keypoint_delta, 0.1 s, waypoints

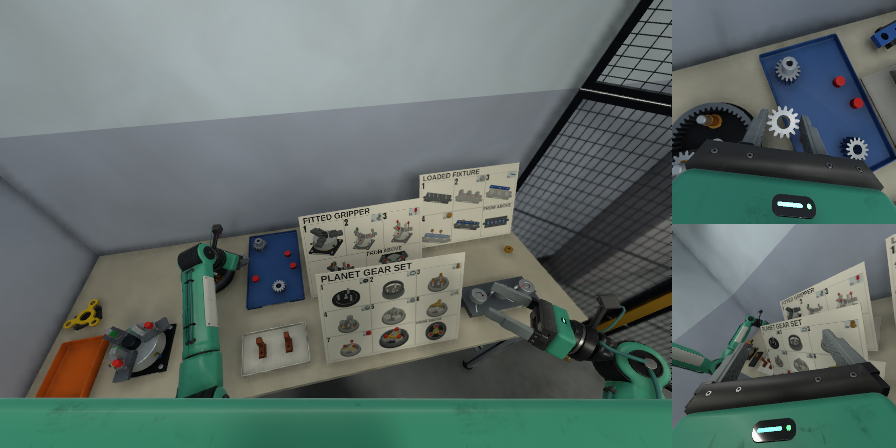R 342 504 232, -79 10 61, 58 43 69, 110. L -345 744 500, 18 81 56, 95 0 -32, 46. Base. Camera 833, 0 75 67, 100 0 0

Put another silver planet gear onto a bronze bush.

R500500500501501500501500500 L435479490482498512498498498 B500500499
